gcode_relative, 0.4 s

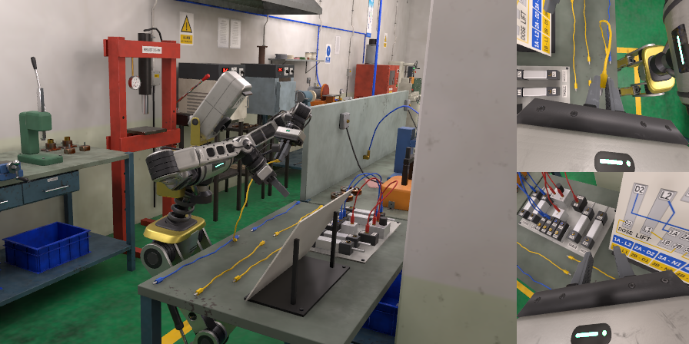R 427 -166 233, 62 34 -71, 48 -88 0, 38. L 335 59 299, -22 -55 -81, -94 35 2, 11. Base. Camera 911 -1748 672, -33 92 -22, 94 35 4

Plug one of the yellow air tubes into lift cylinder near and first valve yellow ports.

T2 G91 G1 X0.0 Y0.0 Z0.0 A0.0 B0.0 C0.0 S0.0
M100 (base) 0.0 0.0 13.0
